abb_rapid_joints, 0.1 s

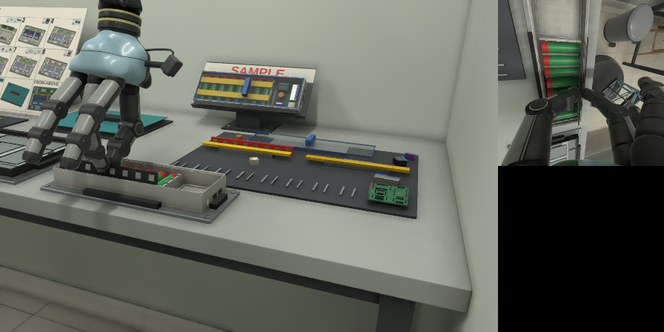R joints -54 35 -43 123 19 46 132, 509 108 64, -20 -22 -96, -66 -69 29, 0, tips 0 -13 176, 30 106 170, 0 9 178, -30 106 170. Torso joints 449. Base. Camera 467 -522 269, 37 86 -34, 92 -39 2
MoveAbsJ [-53.8,35.1,-43.0,123.5,19.2,45.9,131.9], vmax, fine, tool0;
g_MoveTo 0.0;
Set_thumb [0.0,-12.7,175.7];
Set_index [30.3,105.6,170.4];
Set_middle [0.0,8.9,178.0];
Set_ring [-30.3,105.5,170.5];
Set_torso [449.3];
Set_base [0.0,0.0,0.0];

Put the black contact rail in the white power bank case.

MoveAbsJ [-53.6,35.4,-42.7,123.6,19.5,45.6,131.7], vmax, fine, tool0;
Set_thumb [0.0,-8.9,174.3];
Set_index [30.3,105.7,170.4];
Set_middle [0.0,3.0,175.8];
Set_ring [-30.3,105.6,170.4];
Set_base [-0.1,0.1,0.0];
